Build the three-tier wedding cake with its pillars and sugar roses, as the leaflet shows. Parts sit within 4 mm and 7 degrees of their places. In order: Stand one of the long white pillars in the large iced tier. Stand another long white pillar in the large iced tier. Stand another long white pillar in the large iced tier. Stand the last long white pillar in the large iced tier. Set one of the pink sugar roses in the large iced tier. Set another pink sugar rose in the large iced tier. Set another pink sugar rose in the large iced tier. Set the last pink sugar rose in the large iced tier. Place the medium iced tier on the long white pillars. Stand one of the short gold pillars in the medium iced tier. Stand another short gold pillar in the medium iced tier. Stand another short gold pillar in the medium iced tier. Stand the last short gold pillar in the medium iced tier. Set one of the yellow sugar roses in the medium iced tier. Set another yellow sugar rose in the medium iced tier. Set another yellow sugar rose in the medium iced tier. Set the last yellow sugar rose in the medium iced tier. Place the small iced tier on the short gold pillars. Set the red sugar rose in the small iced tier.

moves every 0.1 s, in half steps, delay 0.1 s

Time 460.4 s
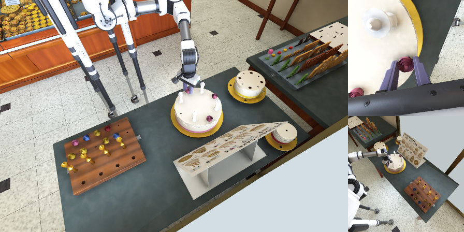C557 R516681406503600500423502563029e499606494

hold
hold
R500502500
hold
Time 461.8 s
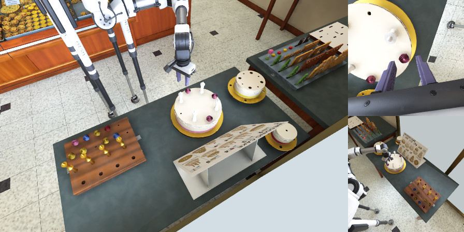C557 R506658402503600500423503563040e500595492

R394498448
R394508448
R394518448
R394524448
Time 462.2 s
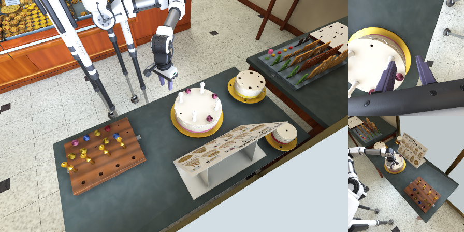C557 R485655392502600500423502563040e502592480

R394528448
R394530448
R396528448
R397528450e493522397
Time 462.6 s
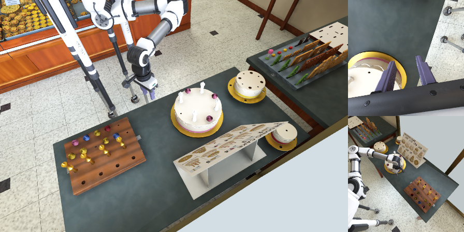C557 R464661382502600500423501563040e504594461

R396528448498500500500
R394528448
R394528448
R395528450
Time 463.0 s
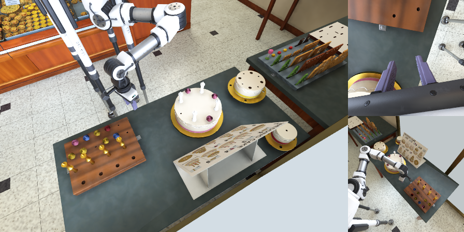C557 R443666372501600500423501563040e501598439

R397528450
R395528450
R397528450
R395528450
